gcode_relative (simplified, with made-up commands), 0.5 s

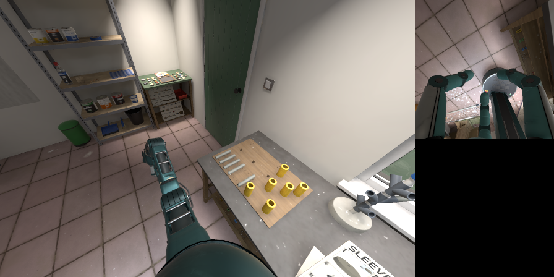R 534 358 171, 3 -3 -100, -33 -94 2, 52, tips 0 -33 153, 31 18 152, -30 17 152. Base. Head 8 43. Camera 116 13 843, 72 10 -69, 14 -99 0

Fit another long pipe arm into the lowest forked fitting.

G91 G1 X1.3 Y-2.1 Z0.3 A0.0 B0.0 C0.0 S52.5
M100 (base) 30.7 -0.7 -3.9
